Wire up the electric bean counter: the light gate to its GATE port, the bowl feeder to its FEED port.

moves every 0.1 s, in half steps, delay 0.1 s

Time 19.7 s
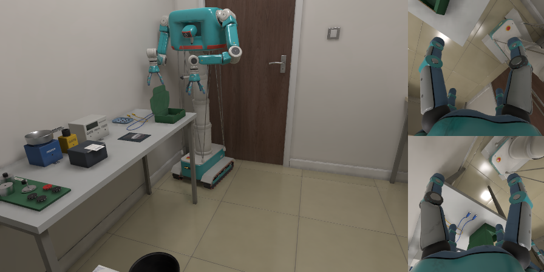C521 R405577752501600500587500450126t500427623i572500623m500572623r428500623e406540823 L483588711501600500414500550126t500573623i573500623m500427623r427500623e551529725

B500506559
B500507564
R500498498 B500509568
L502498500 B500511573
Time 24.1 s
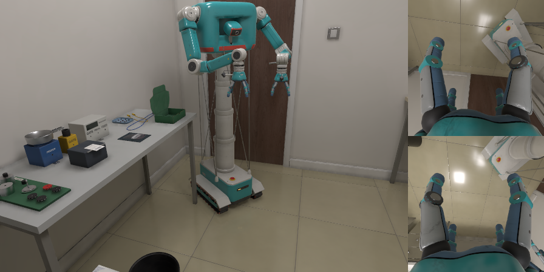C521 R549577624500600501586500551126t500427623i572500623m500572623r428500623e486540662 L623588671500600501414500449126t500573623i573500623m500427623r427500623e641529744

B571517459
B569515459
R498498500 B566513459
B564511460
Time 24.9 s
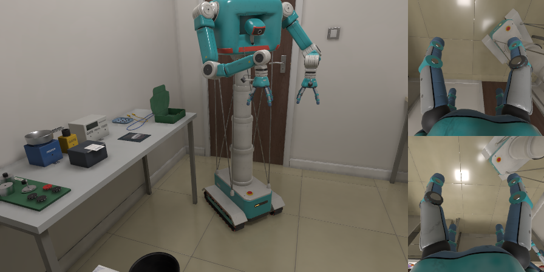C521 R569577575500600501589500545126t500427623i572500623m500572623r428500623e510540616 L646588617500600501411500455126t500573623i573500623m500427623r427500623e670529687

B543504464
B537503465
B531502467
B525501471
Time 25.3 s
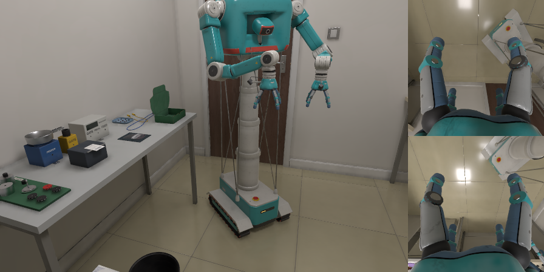C521 R574577559500600501590500543126t500427623i572500623m500572623r428500623e517540601 L653588599500600501409500458126t500573623i573500623m500427623r427500623e679529668

B518501475
B512500481
R499496504
hold
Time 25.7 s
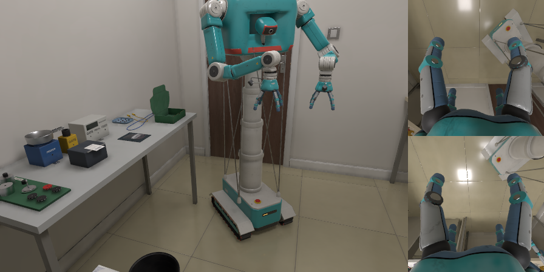C521 R573577553500600501592500539126t500427623i572500623m500572623r428500623e518540596 L653588590500600501408500462126t500573623i573500623m500427623r427500623e683529656

hold
L499498504
hold
hold
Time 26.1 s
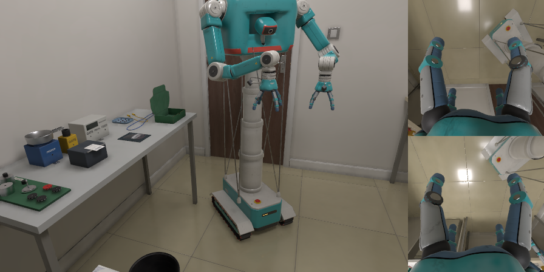C521 R573577553500600501592500538126t500427623i572500623m500572623r428500623e518540596 L653588590500600501407500462126t500573623i573500623m500427623r427500623e683529654

hold
hold
R487502512 L515498505498502500500t500492500i492500500m500508500r508500500 B500500500
R473506523 L534500512498506498500t500488500i488500500m500512500r512500500
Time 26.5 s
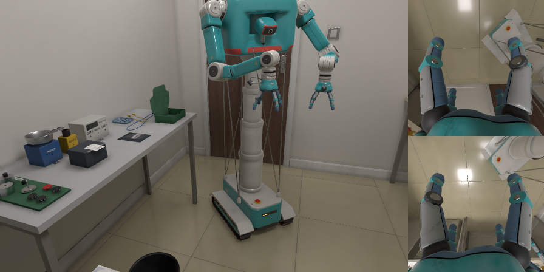C521 R572577553500600501592500538126t500427623i572500623m500572623r428500623e518540596 L653588590500600501407500463126t500573623i573500623m500427623r427500623e683529654

R460512534 L550500517498510498500t500489500i489500500m500511500r511500500
R452514543 L561500521497512497500t500491499i489500499m500511499r511500499
R440518550 L575502524495516495500t500494500i489500500m500511500r511500500
R433522555 L587502525493520492500t500495500i489500500m500511500r511500500
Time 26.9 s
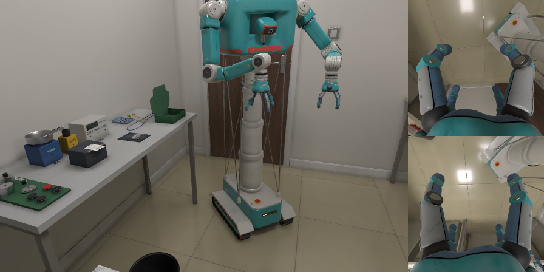C521 R563580561500600501593500538126t500427623i572500623m500572623r428500623e510543603 L665589593502600498405502470103t500559623i558500623m500442623r442500623e689527660

R428524560 L592504528493524492500t500495500i488500500m500512500r512500500e548464543
R425524562 L594504529493526492500t500494500i488500500m500512500r512500500
R428522560e433494571 L596502529493528492500t500492500i488500500m500512500r512500500
R430522558e438488570 L596502529492528492500t500491500i495500500m500505500r505500500
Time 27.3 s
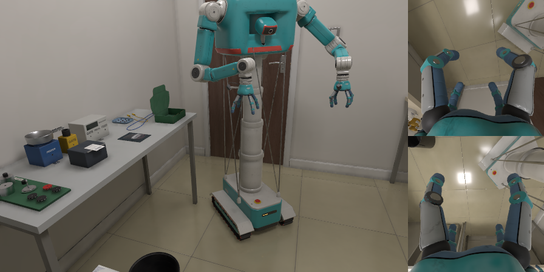C521 R545586576500600501593500538126t500427623i572500623m500572623r428500623e491544621 L688590600507599492401507491081t500551623i543500623m500457623r457500623e701517672

R435520553 L596504529492528492500t500491500i495500500m500505500r505500500
R443518547 L594504529492528492500t500492500i496500500m500504500r504500500
R450514540 L592502528493526492500t500500499i497500500m500503500r503500500
R457512536 L590502528493524492500t500489498i481500495m500519495r519500495
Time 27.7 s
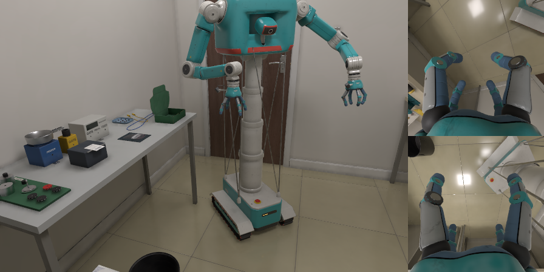C521 R534590585500600501593500538126t500427623i572500623m500572623r428500623e481541631 L707591605510598485401512509067t500542623i538500623m500462623r462500623e706511678

R465510529 L582504526493520492500t500497500i499500500m500501500r501500500
R473508521 L575502522495518495500t500496500
R485504511 L565502520497514495500t500500501
L554502516497512495500
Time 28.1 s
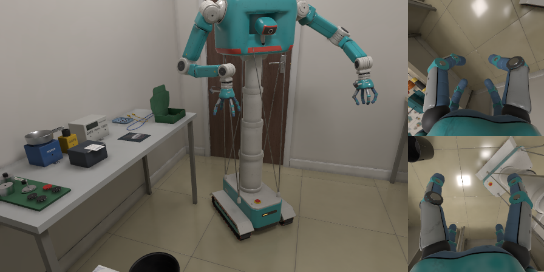C521 R527592591500600501593500538126t500427623i572500623m500572623r428500623e474536639 L724592610512597479404516523059t500538623i534500623m500466623r466500623e709506683

L544500514498508498500
L534498512498506500500
L519498506e505492497
hold
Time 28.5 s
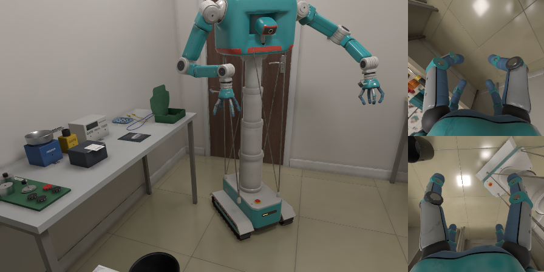C521 R527592591500600501593500538126t500427623i572500623m500572623r428500623e473536639 L733593612511597477406518528060t500537623i537500623m500463623r463500623e710504684

hold
hold
hold
hold
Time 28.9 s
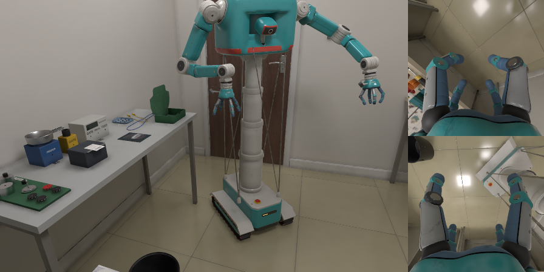C521 R527592591500600501593500538126t500427623i572500623m500572623r428500623e473536639 L733593612511597477406518528060t500537623i537500623m500463623r463500623e710503684

hold
R500496502 L498496500
hold
hold
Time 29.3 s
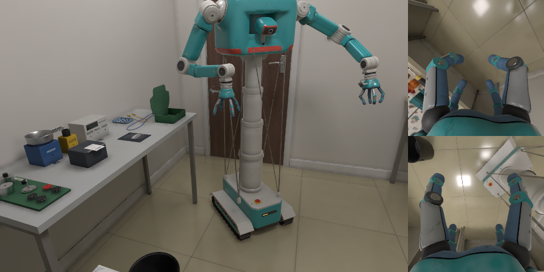C521 R527592591500600501593500538126t500427623i572500623m500572623r428500623e473536639 L733593612511597477406518528060t500537623i537500623m500463623r463500623e710503684

hold
B500500499
B501500496
B502500491
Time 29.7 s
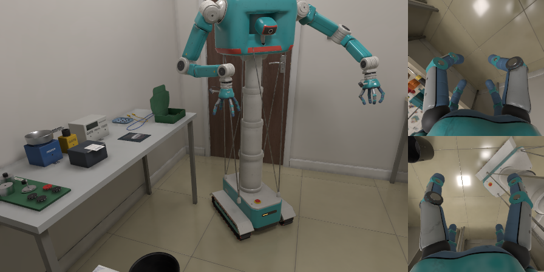C521 R527592591500600501593500538126t500427623i572500623m500572623r428500623e473536639 L733592612511597477406518528060t500537623i537500623m500463623r463500623e710503684

B503500485
B504500480
B505499476
R498498500 B506498472
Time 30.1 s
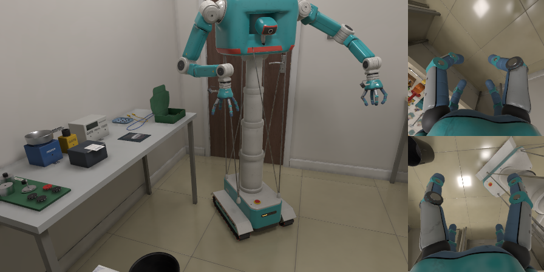C521 R525592592500600501594500534126t500427623i572500623m500572623r428500623e473536642 L732592604510597476407518532060t500537623i537500623m500463623r463500623e712503678

B507498468
L498498498 B508498464
B509497461
B510496458
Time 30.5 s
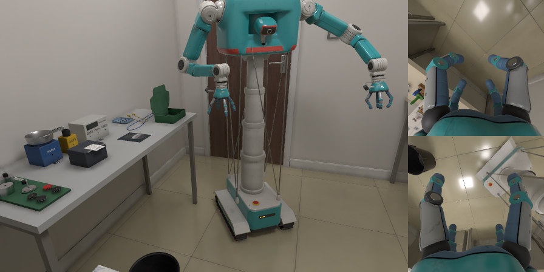C521 R519592595500600501597500522126t500427623i572500623m500572623r428500623e474536650 L726592582508597475411518543060t500537623i537500623m500463623r463500623e715503657

R500498500 L500498498 B511496455
B512495452
B513495450
B514494449
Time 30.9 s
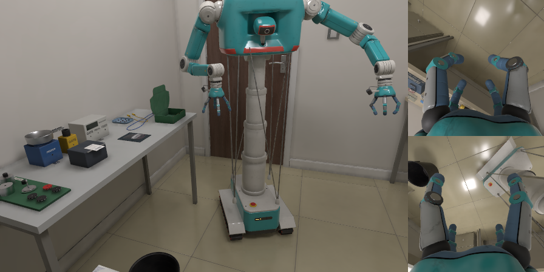C521 R513592599500600501600500509126t500427623i572500623m500572623r428500623e476536659 L717592557504597474418518555060t500537623i537500623m500463623r463500623e716503636

B514493448
B514493446
L500498500 B514492444
B514490442
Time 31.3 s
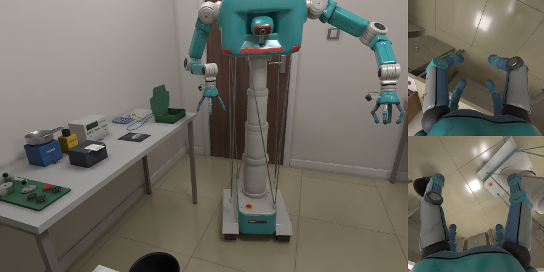C521 R506592604500600501599500489126t500427623i572500623m500572623r428500623e480536670 L697592524499597474430518570060t500537623i537500623m500463623r463500623e712503603

L498498500 B514489441
B515488441
B515487440
L500498500 B516485438
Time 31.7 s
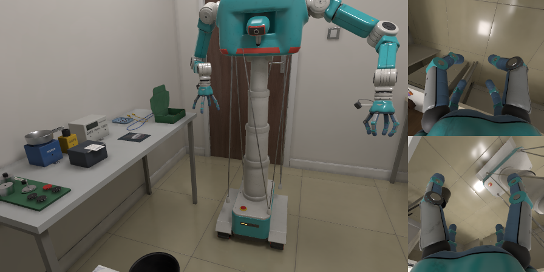C521 R498592614501600500593500464126t500427623i572500623m500572623r428500623e492536686 L663593488492597475450518585060t500537623i537500623m500463623r463500623e695503556

B516484437
B517483436
R500498502 B518481434
B519480434
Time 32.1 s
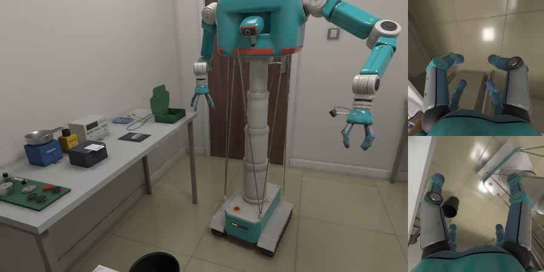C521 R494592624501600500584500445126t500427623i572500623m500572623r428500623e501536694 L628592466487597477470518594060t500537623i537500623m500463623r463500623e678503529

B519479433
B521478431
B523476432
B524475431
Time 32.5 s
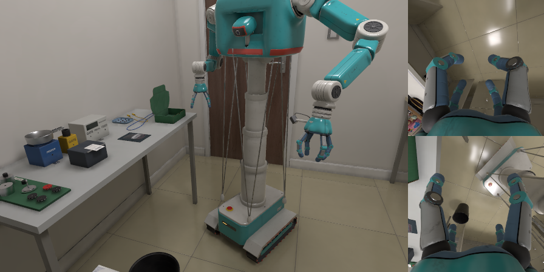C521 R492592638501600500565500424126t500427623i572500623m500572623r428500623e520536704 L576593448481597482497518598060t500537623i537500623m500463623r463500623e637503492

B524475430
B524474431
L500498500 B524472433
B524471435
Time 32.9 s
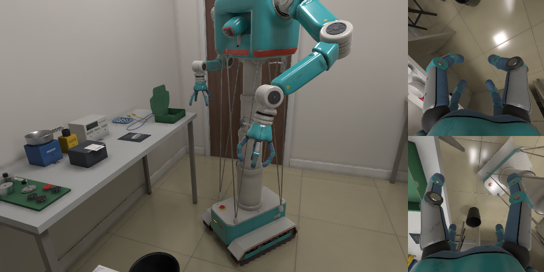C521 R493592648501600500546500411126t500427623i572500623m500572623r428500623e533536706 L532593444478597486519518596060t500537623i537500623m500463623r463500623e606503476

B523470435
B522469436
R500498500 B521468438
B520466440
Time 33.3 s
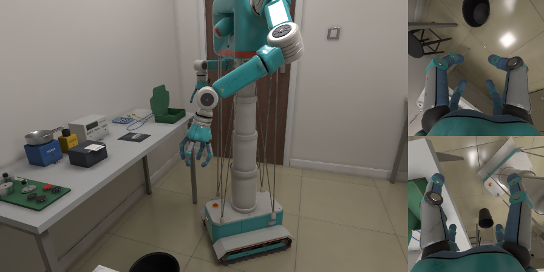C521 R495592659501600500523500403126t500427623i572500623m500572623r428500623e548536705 L483593451475597492542518589060t500537623i537500623m500463623r463500623e563503464

B519465442
B519464444
B518463448
B516461450
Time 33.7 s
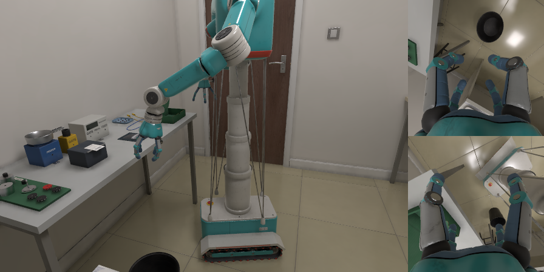C521 R499592668501600500498500400126t500427623i572500623m500572623r428500623e564536699 L436593471474597499563518575060t500537623i537500623m500463623r463500623e511503463

L502496502 B515461454
B514459457
B513458461
L500498500 B511457464
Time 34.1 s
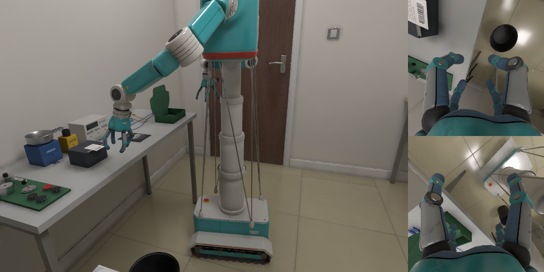C521 R503592674501600500481500402126t500427623i572500623m500572623r428500623e572536694 L409592490474597503575518564060t500537623i537500623m500463623r463500623e485503469

B510456467
B509455471
B508454476
L500498500 B506453479
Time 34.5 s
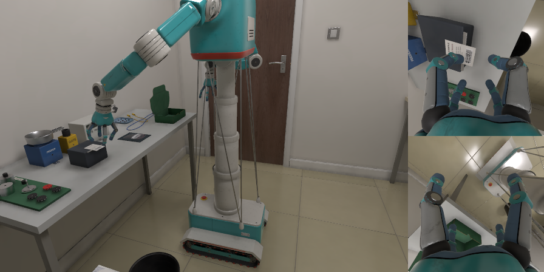C521 R508592679500600499467500406126t500427623i572500623m500572623r428500623e578536688 L386593511475597507584518552060t500537623i537500623m500463623r463500623e458503479

B505453483
B505452488
R500498500 B504451494
B504450497
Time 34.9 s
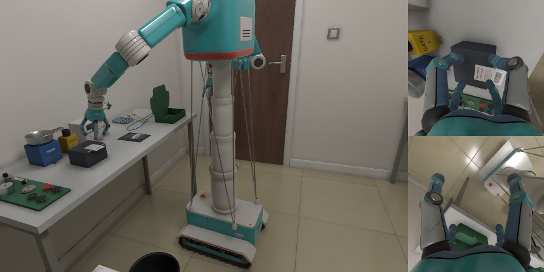C521 R512592681500600499457500410126t500427623i572500623m500572623r428500623e583536683 L373593527476597510589518543060t500537623i537500623m500463623r463500623e440503488

B503450496
L502496498 B503449499
B503449496
B504449493
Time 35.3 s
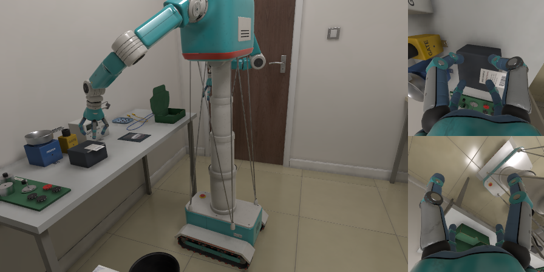C521 R512592682500600499456500410126t500427623i572500623m500572623r428500623e583536682 L372593528476597510589518542060t500537623i537500623m500463623r463500623e436503490

hold
hold
hold
hold
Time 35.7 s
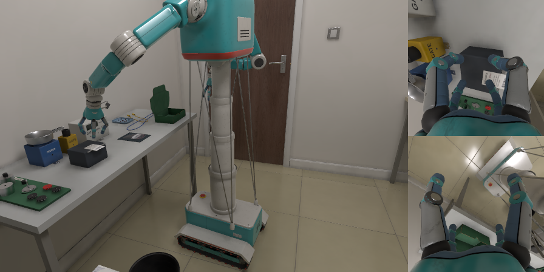C521 R512592682500600499455500411126t500427623i572500623m500572623r428500623e584536681 L370593530476597510590518541060t500537623i537500623m500463623r463500623e435503491

B500500495
B500500482
L500494510 B503500470
B505499461
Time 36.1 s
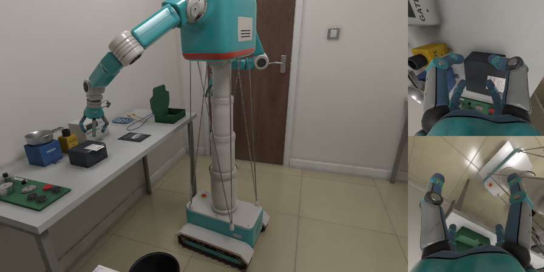C521 R518592681500600500451500413126t500427623i572500623m500572623r428500623e589536677 L368592537476597511591518536060t500537623i537500623m500463623r463500623e430503495

R498500502 B503499456
L500498502 B502500465
hold
R500496500 L503498497
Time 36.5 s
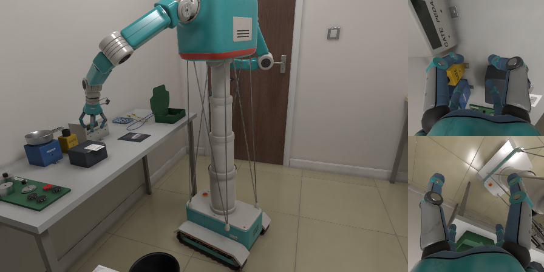C521 R523592681500600499443500418126t500427623i572500623m500572623r428500623e594536671 L362593551478597513594518528060t500537623i537500623m500463623r463500623e420503504

hold
hold
hold
B500500500
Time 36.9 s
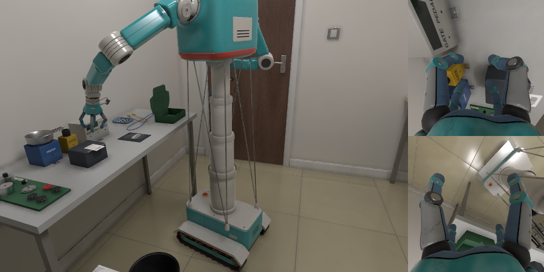C521 R523592682500600499443500418126t500427623i572500623m500572623r428500623e594536671 L362593551478597513594518528060t500537623i537500623m500463623r463500623e420503503

R500500500
R500502500
R500504500e502504511 Le498502498
R500506500e502508517 L500496500
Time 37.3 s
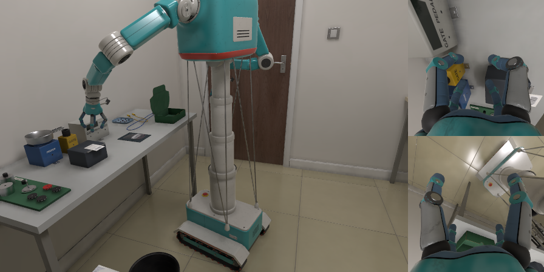C521 R523593682500600499443500418126t500427623i572500623m500572623r428500623e594536671 L362592551478597513594518528060t500537623i537500623m500463623r463500623e420503503

R500508500e503510515
R502510500e502510511 Le499506494
R500514498e502514509 Le499508494
R500516498e500516508 Le499508494
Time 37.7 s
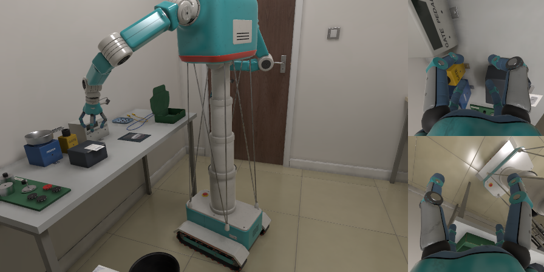C521 R523595682500600499443500418126t500427623i572500623m500572623r428500623e595538674 L362592551478597513594518528060t500537623i537500623m500463623r463500623e420504502

R500518500e500518510 Le500508492
R502520500e502520511 Le498508491
R502522500e502522509 Le498508491
R500524500e500524508 Le498510491
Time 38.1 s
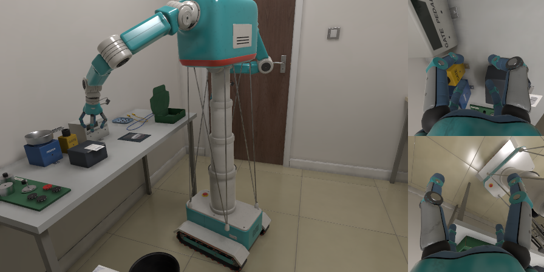C521 R523600682500600499443500418126t500427623i572500623m500572623r428500623e595542676 L362592551478597513594518528060t500537623i537500623m500463623r463500623e419506501

R500526500e500526510 Le498510491
R500528500e500528510 Le498512489
R500530500e500530508 Le498512489
R500532500e500532508 Le498512489
